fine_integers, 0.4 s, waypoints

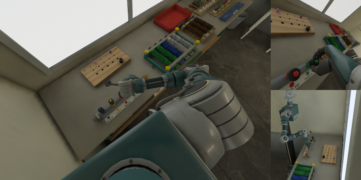R 384 -186 111, 1 0 -100, 72 -69 1, 24, tips 14 27 124, 24 66 125, 6 67 126, -10 43 56, -22 42 51. Base. Head -34 66. Camera 101 -39 752, 33 -23 -91, -57 -82 0
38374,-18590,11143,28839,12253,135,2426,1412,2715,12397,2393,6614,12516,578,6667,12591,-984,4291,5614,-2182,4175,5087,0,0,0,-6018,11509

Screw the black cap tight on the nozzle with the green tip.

38259,-18554,11090,29092,11550,2,953,1675,3631,12194,2296,6198,12448,579,6088,12413,-1001,4273,5605,-2112,4098,5148,-1,-5,2,-6018,11509
